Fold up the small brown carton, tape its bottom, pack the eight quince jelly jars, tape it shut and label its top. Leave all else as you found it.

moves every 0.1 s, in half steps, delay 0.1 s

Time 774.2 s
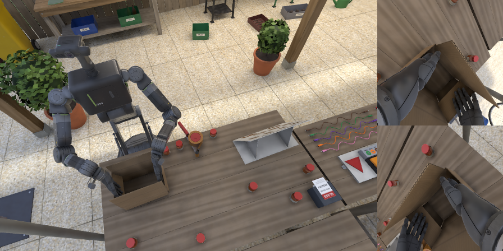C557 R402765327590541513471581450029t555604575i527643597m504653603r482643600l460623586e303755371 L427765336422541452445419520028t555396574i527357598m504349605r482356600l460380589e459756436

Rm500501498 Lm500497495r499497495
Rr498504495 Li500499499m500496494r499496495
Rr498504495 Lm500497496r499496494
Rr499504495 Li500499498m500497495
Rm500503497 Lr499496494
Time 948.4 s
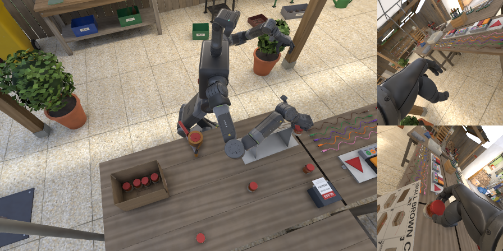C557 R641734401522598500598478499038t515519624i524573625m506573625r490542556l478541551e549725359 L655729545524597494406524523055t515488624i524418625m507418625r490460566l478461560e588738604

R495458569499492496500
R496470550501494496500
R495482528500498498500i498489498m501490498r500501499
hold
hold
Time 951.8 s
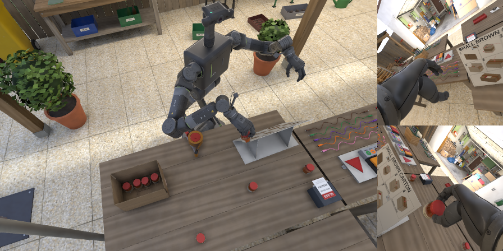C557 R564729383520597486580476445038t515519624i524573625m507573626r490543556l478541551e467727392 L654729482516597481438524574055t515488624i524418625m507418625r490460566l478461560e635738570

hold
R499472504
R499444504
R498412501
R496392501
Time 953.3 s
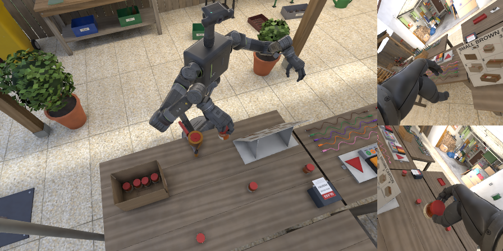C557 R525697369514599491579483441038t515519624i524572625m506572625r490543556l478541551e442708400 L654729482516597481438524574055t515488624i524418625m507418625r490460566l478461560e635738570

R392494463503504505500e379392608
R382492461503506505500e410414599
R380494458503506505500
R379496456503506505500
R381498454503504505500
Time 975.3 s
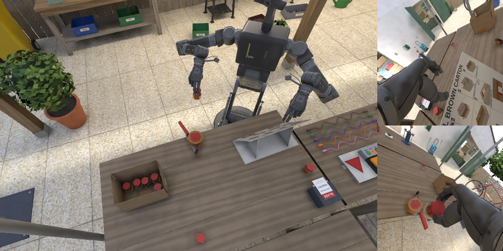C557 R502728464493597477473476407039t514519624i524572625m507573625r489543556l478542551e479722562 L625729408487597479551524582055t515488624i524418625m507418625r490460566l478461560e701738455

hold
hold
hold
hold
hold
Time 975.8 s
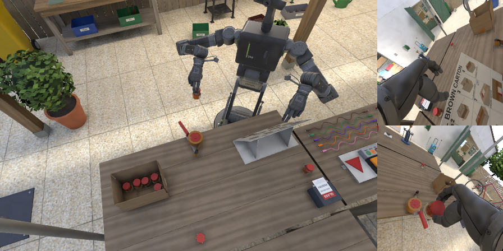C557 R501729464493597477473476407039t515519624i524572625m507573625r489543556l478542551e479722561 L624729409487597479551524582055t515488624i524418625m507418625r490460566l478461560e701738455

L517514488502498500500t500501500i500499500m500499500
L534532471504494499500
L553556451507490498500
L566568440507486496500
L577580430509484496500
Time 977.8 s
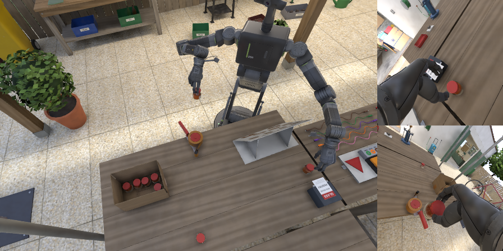C557 R502729464493597477473476407038t516519624i524572625m506573625r489543556l478542551e479722561 L675784361500600500521500598057t515489624i524417625m507417625r490460566l478461560e702744459

hold
L500498502
hold
hold
L500496502
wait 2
L500498502
Rt501520495
L500506502t500505500i500496500m500496500
L501520504
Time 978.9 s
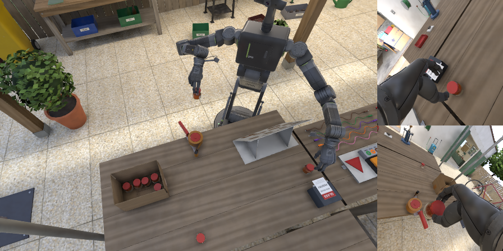C557 R502729464493597477473476407038t516519624i524572625m506573625r489543556l478542551e479722561 L675784361500600500521500598057t515489624i524417625m507417625r490460566l478461560e702744459

L502542507
L505558505t500501500
L503564505
L501562504
L500552502
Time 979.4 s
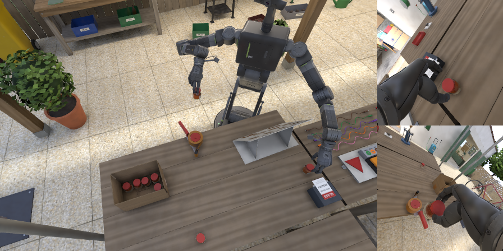C557 R502729464493597477473476407038t515519624i524572625m506573625r489543556l478542551e479722561 L675796361500600500521500598065t515493624i524413625m507413625r490460566l478461560e700749461

L500540502
L500524502
hold
hold
hold
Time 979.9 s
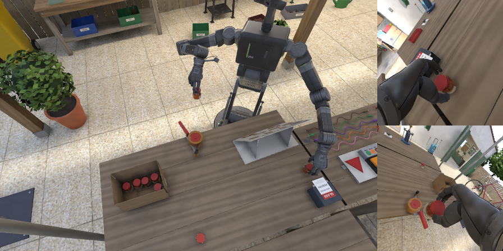C557 R502729464493597477473476407038t515519624i524572625m506573625r489543556l478542551e479722561 L675804361500600500521500598065t515493624i524413625m507413625r490460566l478461560e698751461

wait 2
Lt500493500i500506500m500506500
Lt500488500i500512500m500511500
Lt500487500i500512500m500512500
Lt500489500i500512500m500512500
Lt500492500i500505500m500505500
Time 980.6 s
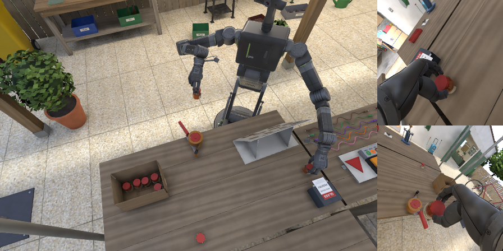C557 R502729464493597477473476407038t515519624i524572625m506573625r489543556l478542551e479722561 L675804361500600500521500598041t515482624i524426625m507425626r490460566l478461560e698751461

Lt500502500i499500500m500501500
Lt501494498i499503499m499504498r500500499l501500499
Lt501486497i499507498m499508497r500500497l501500497
Lt502480496i499510498m499510497
Lt501481496r500500497l501500497
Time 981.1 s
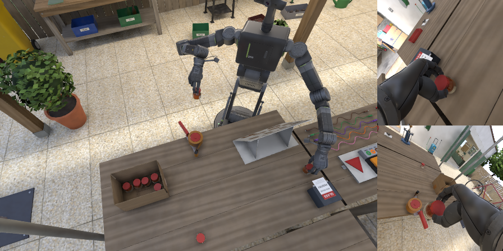C557 R502729464493597477473476407038t515519624i524572625m506573625r489543556l478542551e479722561 L675804361500600500521500598039t515481624i524428625m506427625r491460563l479461558e698751461

Lt501480496i499510498m500510497r500500497l501500497
hold
Lr500500497l500500498
Lr499500497l500500498
hold
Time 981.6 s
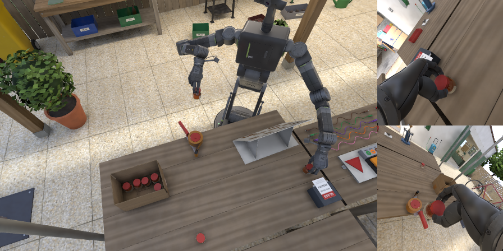C557 R502729464493597477473476407038t515519624i524572625m506573625r489543556l478542551e479722561 L675804361500600500521500598038t515481624i524428625m506427625r491460559l479461554e698751461

L500492502r500499498l500499498
L500472502
Rt500520496i498489497 L500444502
L499412504r499499499l500499499
L496390509500502500500
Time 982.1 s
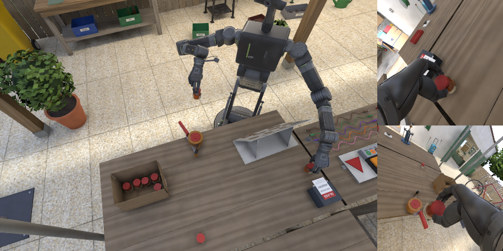C557 R502729464493597477473476407038t514518624i524571625m506572625r489543556l478542551e479722562 L675795361500600500521500598038t515481624i524428625m506427625r490459557l479460552e701748461

L486378517498504501500
L475374525496506501500t500480495r500498499l500499499
L464376537495506503500
L458382543495508503500
Rt503521496i499491498 L453386548495510503500
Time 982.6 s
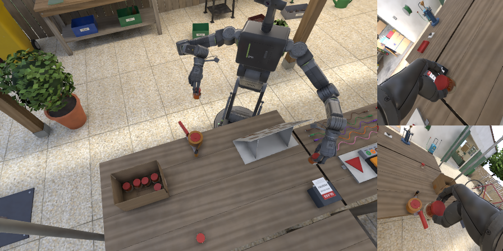C557 R502729464493597477473476407038t514518624i523571625m506572625r489543556l478542551e479722562 L669766368499600496525504597038t514481624i524428625m506427625r490457556l478458551e707741461

L451386548495510503500
L451384548495510503500
L451384550495510503500
L450390552493510502500
L445394557493512504500
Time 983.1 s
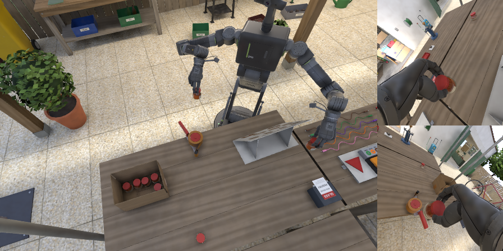C557 R502729464493597477473476407038t515518624i524572625m506572625r489543556l478542551e479722561 L657739379496600492533509594038t514481624i524428625m506427625r490457556l478458551e708735458

L432414568491514504500e490480483
L421438577491516504500
L413470586491518504500
L410494589490518506500
L420510581490516506500
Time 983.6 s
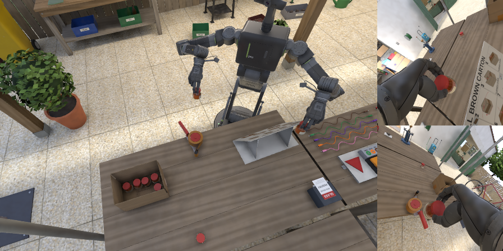C557 R502729464493597477473476407038t515518624i524572625m506572625r489543556l478542551e479722561 L637726397491598484545518588038t514481624i524428625m506427625r490457556l478458551e705734455

L431512570490514506500
L448508551493512504500
L462504538495508503500
L480502522
L494500509500502500500
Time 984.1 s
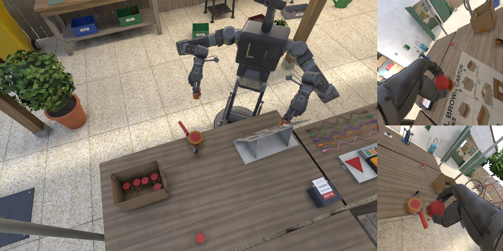C557 R502729464493597477473476407038t515518624i524572625m506572625r489543556l478542551e479722561 L625729409487597479551525582038t514481624i524428625m506427625r490457556l478458551e702738455

hold
L504496501
hold
B501499500
B503496500
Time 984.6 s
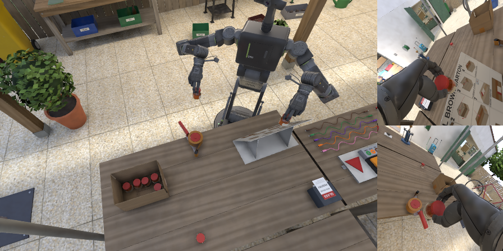C557 R502729464493597477473476407038t515518624i524572625m506572625r489543556l478542551e479722561 L625729409487597479552524582038t514481624i524428625m506427625r490457556l478458551e702738455

B506492500
B510487500
Lt502481496 B514483500
B517478500
B520474500
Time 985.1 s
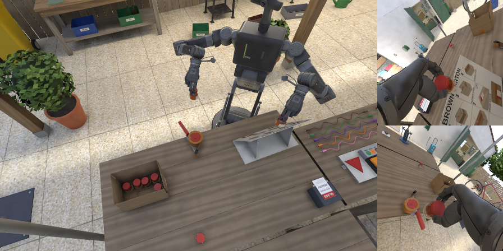C557 R493728462493597477473476407038t515518624i524572625m506572625r489543556l478542551e470722559 L617729407487597479552524582038t514481624i524428625m506427625r490457556l478458551e693738453

B524470500
B527466500
B529463499
B532459499
B535456500
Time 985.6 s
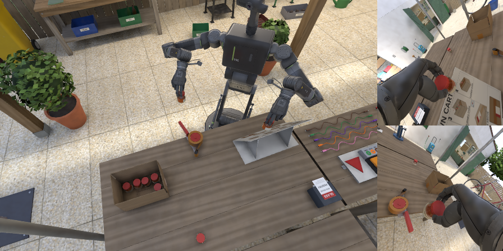C557 R471728457493597477473476407038t515518624i524572625m506572625r489543556l478542551e448722554 L594729401487597480552524582038t514481624i524428625m506427625r490457556l478458551e671738447

B537453500
B539450500
B542447499
B543445500
B545443500
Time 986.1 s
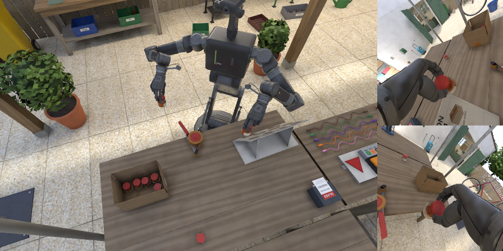C557 R439728449493597477473476407038t515518624i524572625m506572625r489543556l478542551e416722546 L562729393487597480552524582038t514481624i524428625m506427625r490457556l478458551e639738439

B546441500
B547441499
B548439499
B548439500
B549438500
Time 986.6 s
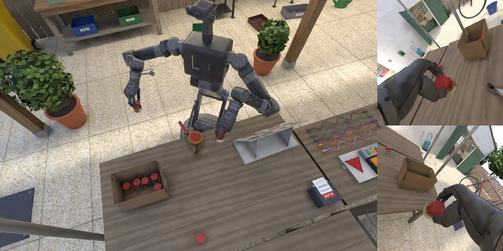C557 R400729439493597477472476407038t515518624i524572625m506572625r489543556l478542551e378722537 L523729384487597480552524582038t514481624i524428625m506427625r490457556l478458551e600738430

B549438500
B548439500
B548439500
B548440499
B546441499
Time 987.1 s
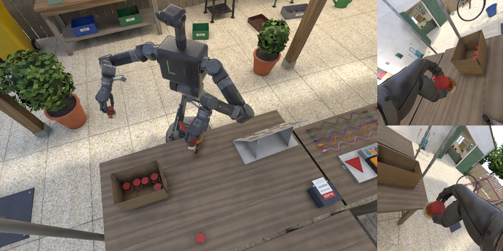C557 R361729430493597477472476407038t515518624i524572625m506572625r489543556l478542551e339722527 L484729374487597480552524582038t514481624i524428625m506427625r490457556l478458551e561738420

B545442500
B543445500
B542447500
B540450499
B538452500
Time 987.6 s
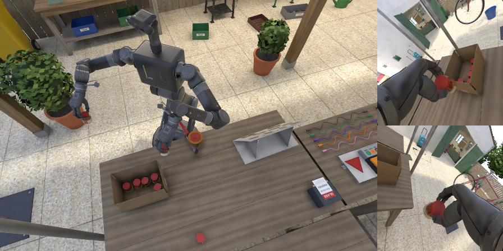C557 R326729421493597477472476407038t515518624i524572625m506572625r489543556l478542551e304722519 L449729366487597480552524582038t514481624i524428625m506427625r490457556l478458551e526738411

B535456500
B532459500
B529462500
B527466500
B524470500
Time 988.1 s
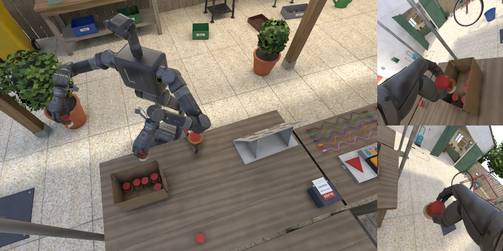C557 R300729415493597477472476407038t515518624i524572625m506572625r489543556l478542551e278722513 L423729360487597480552524582038t514481624i524428625m506427625r490457556l478458551e501738405

B521474499
B517478500
B514482500
L505496503 B511486500
B507491500
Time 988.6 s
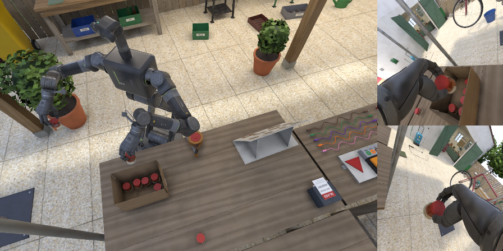C557 R287729412493597477472476407038t515518624i524572625m506572625r489543556l478542551e265722510 L410729356487597480552524582038t514481624i524428625m506427625r490457556l478458551e487738402

B503496500
B505503500
B513512500
B525523500
B535532500
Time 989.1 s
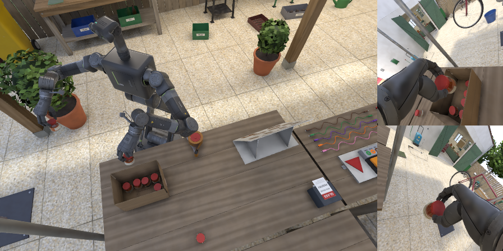C557 R288728408493597476472475407038t515518624i524572625m506572625r489543556l478542551e266722502 L410728352487597479552525582038t515481624i524428625m506427625r490457556l478458551e488738395

B542538499
B545540499
B543538500
B537533500
B527524500
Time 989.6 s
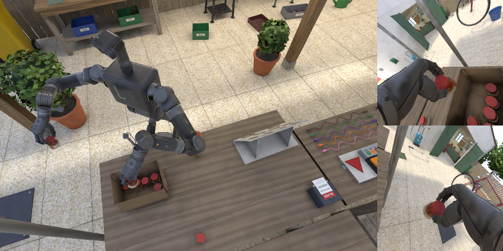C557 R297729377493597478472476407038t515518624i524572625m506572625r489543556l478542551e274722476 L419730321487597480552524582038t515481624i524428625m506427625r490457556l478458551e496738368

B515514500
hold
hold
hold
hold
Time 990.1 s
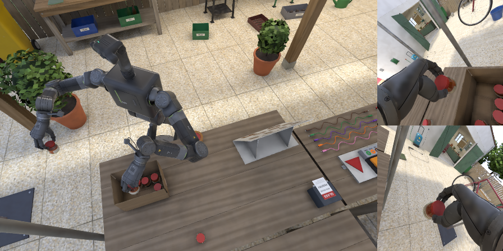C557 R298728375493597477472476407038t515518624i524572625m506572625r489543556l478542551e276722472 L420728319487597479552525582038t515481624i524428625m506427625r490457556l478458551e498738363

hold
hold
hold
hold
hold
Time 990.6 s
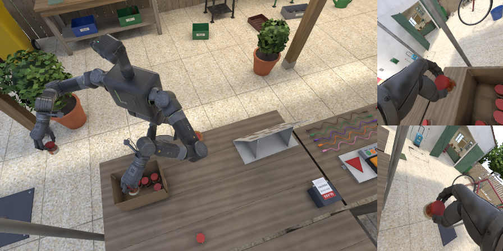C557 R298729373493597477472476407038t515518624i524572625m506572625r489543556l478542551e276722471 L421729317487597480552524582038t515481624i524428625m506427625r490457556l478458551e498738363

R522500495502494500500 L522494512500496500500
R548504481504486501500 L547492518500492500500
R580508466504478501500 L578490525500488500500
R601510459505472503500 L599488533500484500500t500481496m501510498
R612512455506468501500 L608488537500482500500
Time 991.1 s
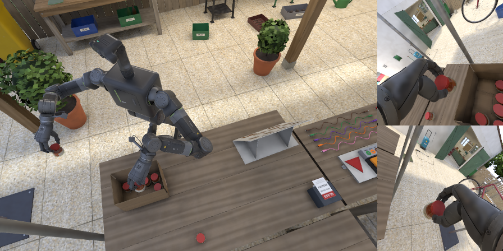C557 R311731368495598479485479404038t515518624i524572625m506572625r489543556l478542551e278725459 L433727322488597479546524585038t514481624i524428625m506427625r490457556l478458551e509736370

R609512457506468501500 L607486541500482500500e574488576
R609514457506468501500 L607484543500482500500e548520574
R612516453508466502500 L609484541500482500500e520550562
R617514450508466502500 L604486538500482498500
R617516450508466502500 L591492533500484498500e500544541
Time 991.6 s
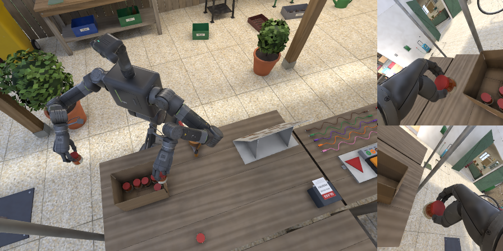C557 R339735356499599485513485402038t515518624i524572625m506572625r489543556l478542551e287729435 L460725331491597477532525591038t513481624i524428625m507426626r490457556l478458551e520741387

R617514450506466501500 L572492526500488498500t503480496e509522539
R615514452506466501500 L552494521500492498500e516506537
R615514452506466501500 L530492513500494498500e513498522
R614514454506466501500 Le506496508
R617514452506466501500
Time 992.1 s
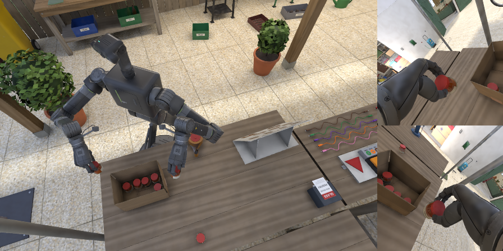C557 R368739343500600491541492409038t515518624i524572625m506572625r489543556l478542551e304729414 L472723335494597476526525593038t514481624i524428625m507427626r490457556l478458551e522744394

R615516452506466501500
R615516452506466501500
R617514452506466501500
R607512458506470499500e593476449
R593510463504472499500e578460457
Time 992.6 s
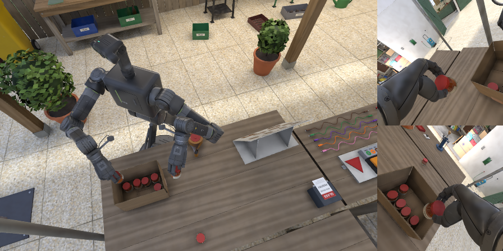C557 R397744331500600498566498424038t515519624i524572625m506572625r489543556l478542551e326725399 L472724335494597476526524593038t514481624i524428625m507427626r490457556l478458551e522744394

R567506471504480501500e557454471
R548502479502486500500e542456479
R525500490500492500500e526474488
R509498498e509488496
hold
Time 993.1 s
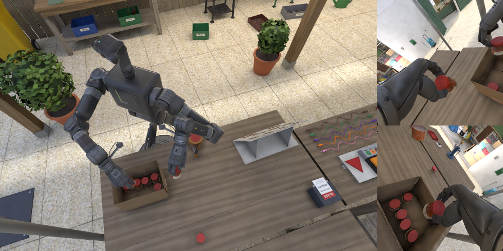C557 R409746326499600500574501433038t515519624i524572625m506572625r489543556l478542551e335717394 L472724335494597476526524593038t514481624i524428625m507427626r490457556l478458551e522744394

hold
hold
hold
R498514501e500500500
R496536499e493500502
R495560497e491498502 Lt503480496m499511496
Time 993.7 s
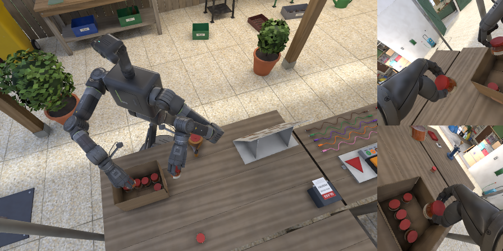C557 R409748326499600500574500433038t515519624i524572625m506572625r489543556l478542551e334717394 L472724335494597476526524593038t514481624i524428625m507427626r490457556l478458551e522744394

R495574495e494496501
R495584495e496496501
R493592494e502508500
R495588497e508526502
R497582497e514540503
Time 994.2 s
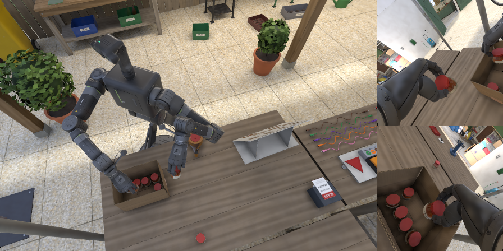C557 R407768324499600500574500433038t515519624i524572625m506572625r489543556l478542551e333719395 L472724335494597476526524593038t516481624i524428625m507427625r490457556l478458551e522744394

R496576499e516542504
R496570499e517546506
R500564502
R500558502
R499554504
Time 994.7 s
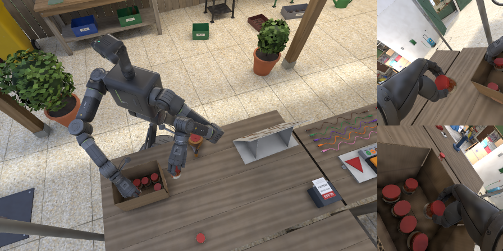C557 R407787324500600500574500433038t515519624i524572625m506572625r489543556l478542551e337729397 L472724335494597476526524593038t516481624i524428625m507427625r490457556l478458551e522744394

R497554503
R498548501
R500540502
R501528502 Lt500480496m500509497
R499520504
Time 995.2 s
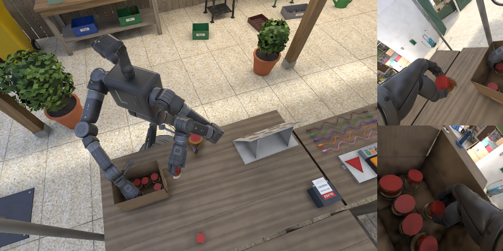C557 R407800324500600500574500433038t515519624i524572625m506572625r489543556l478542551e340736398 L472724335494597476526524593038t516481624i524428625m507427625r490457556l478458551e522744394

hold
hold
hold
hold
hold
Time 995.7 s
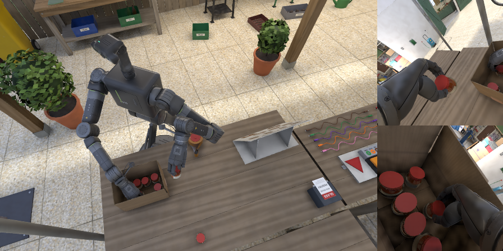C557 R407802324500600500574500433038t515519624i524572625m506572625r489543556l478542551e340737398 L472724335494597476526524593038t515481624i524428625m507427625r490457556l478458551e522744394

R500498502t501511498i499495499m500495498
Rt500501500i500499500m500499500
Rt500499500i500501500m500501500
Rt500499500i500502500m500502500
Rt500499500i500502500m500502500
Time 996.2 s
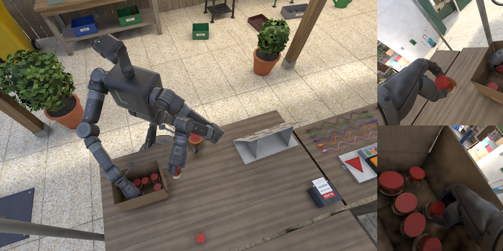C557 R407802324500600500574500433042t515516624i524573625m506574625r489543556l478542551e341737398 L472724335494597476526524593038t515481624i524428625m507427625r490457556l478458551e522744394

Rt500498500i500502500m500503500
Rt500494500i500508500m500507500r500500503l500499503
Rt500495500r500499504
Rt500497500i500505500m500506500r500498507l501498506
Ri500501500m500505500l501499503
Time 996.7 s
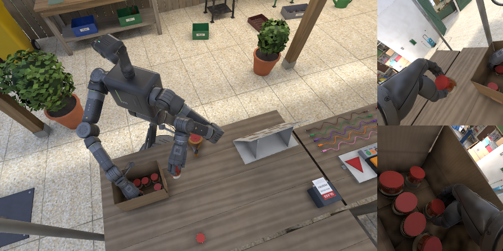C557 R407802324499600500574500433054t515512624i524582625m506579625r490542559l478541554e340737398 L472724335494597476526524593038t515481624i524428625m507427625r490457556l478458551e522744394

Rm500505500r500501503l501498503
Rr500500502l501499503
Rm500505500r500500502
Rt500501500m500505499
Rr500499501
